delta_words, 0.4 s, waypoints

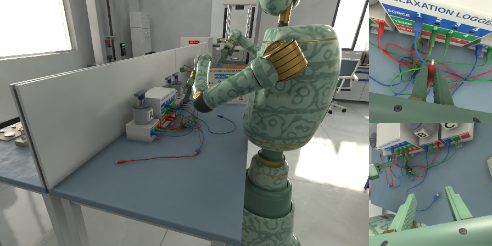R 231 186 1426, -51 75 -42, 1 49 87, 50. L 11 332 1099, -40 91 14, 31 -1 95, 11. Base. Camera 499, 0 40 92, 100 -1 0

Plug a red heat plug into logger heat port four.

R right 0 tipaway 0 L tipaway 0 close 11 B500462500
